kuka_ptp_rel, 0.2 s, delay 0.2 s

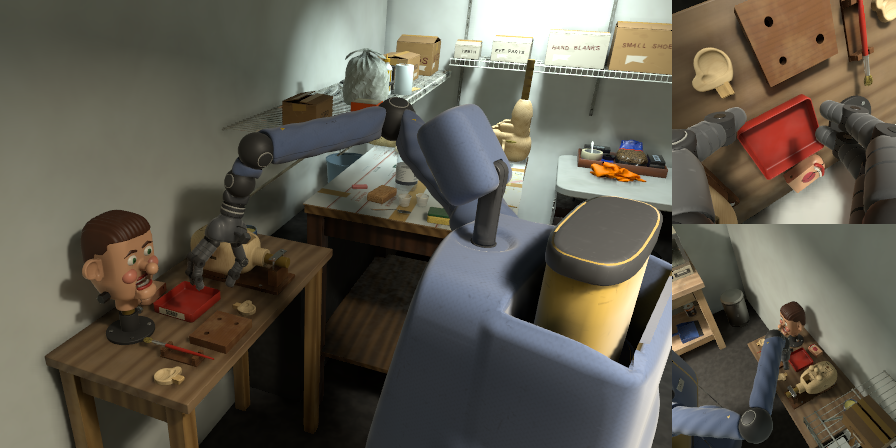R joints 113 30 -103 108 -62 18 94, 738 27 102, 6 34 -94, 16 93 34, 78, tips 0 -53 177, 15 48 178, -15 47 178. Torso joints 459. Base. Camera -248 813 813, 55 -73 -41, -79 -61 3

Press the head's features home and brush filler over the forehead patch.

PTP_REL {A1 -0.50, A2 0.07, A3 0.10, A4 0.53, A5 0.27, A6 -1.00, A7 1.34}
GRIP(74.2)
SET_thumb({thumb_x 0.0, thumb_y -5.5, thumb_z 0.6})
SET_index({index_x 0.0, index_y 7.2, index_z 0.7})
SET_middle({middle_x 0.0, middle_y 7.1, middle_z 0.7})
